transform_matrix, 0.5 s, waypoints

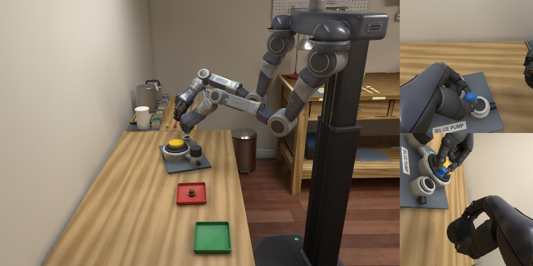R 540 -361 136, 45 -4 -89, 53 81 23, 43, tips 14 17 124, 24 75 125, 6 75 126, -10 43 56, -22 42 51. L 521 -203 117, 12 -49 -86, -97 -25 1, 7, tips 16 -30 124, 17 -60 125, 7 -45 63, -10 -43 56, -22 -42 51. Base. Camera 629 1219 692, -11 -92 -39, -99 13 -3
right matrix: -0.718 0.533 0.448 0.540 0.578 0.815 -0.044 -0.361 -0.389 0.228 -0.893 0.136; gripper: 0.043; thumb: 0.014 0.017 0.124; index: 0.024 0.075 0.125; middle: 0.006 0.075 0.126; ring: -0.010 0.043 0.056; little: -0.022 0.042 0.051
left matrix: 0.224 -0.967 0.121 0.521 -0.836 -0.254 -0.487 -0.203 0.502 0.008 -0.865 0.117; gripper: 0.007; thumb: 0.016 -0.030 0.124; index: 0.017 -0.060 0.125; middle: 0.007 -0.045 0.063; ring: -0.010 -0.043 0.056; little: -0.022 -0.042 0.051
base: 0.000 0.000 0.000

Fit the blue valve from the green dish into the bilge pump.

right matrix: -0.718 0.533 0.448 0.540 0.578 0.815 -0.044 -0.361 -0.388 0.228 -0.893 0.136; gripper: 0.028; thumb: 0.016 0.040 0.119; index: 0.022 0.063 0.123; middle: 0.006 0.063 0.122; little: -0.021 0.042 0.051
left matrix: 0.198 -0.973 0.115 0.522 -0.842 -0.229 -0.488 -0.225 0.502 0.000 -0.865 0.104; gripper: 0.000; thumb: 0.018 -0.047 0.119; index: 0.018 -0.044 0.119; ring: -0.011 -0.042 0.056; little: -0.021 -0.041 0.051
